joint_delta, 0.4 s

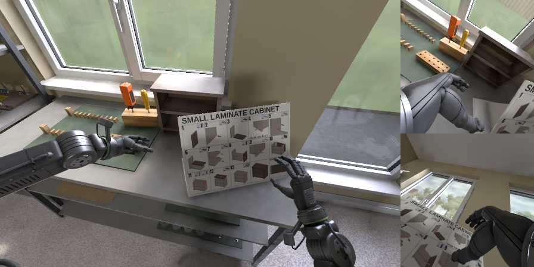R joints -16 14 -1 124 -63 19 93, 467 -138 930, 79 54 -29, 32 3 95, 61, tips 13 3 105, 18 76 106, 3 76 105, -11 76 102, -23 77 91. L joints -11 81 0 129 56 -38 118, 478 268 937, 36 -80 -48, -73 -57 39, 70, tips 13 2 104, 20 -80 105, 5 -80 105, -8 -34 56, -18 -33 49. Torso joints 665. Base. Head 12 42. Camera 133 18 1342, 73 15 -67, 21 -98 0

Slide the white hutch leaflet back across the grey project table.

done
